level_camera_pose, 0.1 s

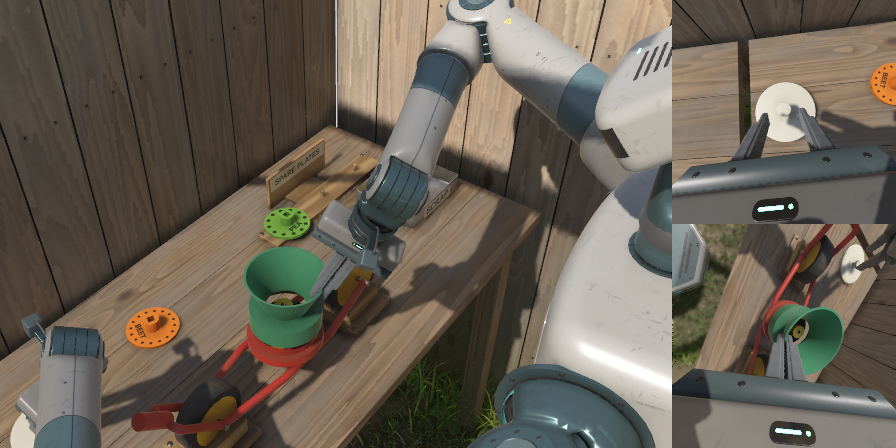R -29 869 853, -43 90 13, -85 -45 27, 2. L -455 1017 726, -39 88 26, 57 0 82, 56. Base. Camera 1087, 0 65 76, 100 0 0
R493717463457590513415455527002 L386754431461588526557500582056 B500500500

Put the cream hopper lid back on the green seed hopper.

R494721463452587514417450526000 L383761434461588527557500582056
